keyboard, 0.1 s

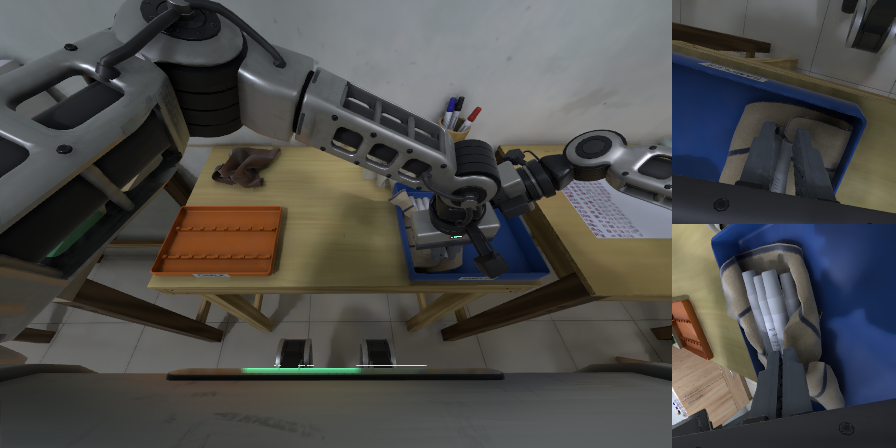R 245 376 276, -69 72 0, 72 69 0, 2. L 204 385 191, 26 97 0, -97 26 0, 18. Base. Head 0 56. Camera 441, 0 83 56, 100 0 0

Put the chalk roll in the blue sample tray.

R> z2 L> d1 z6
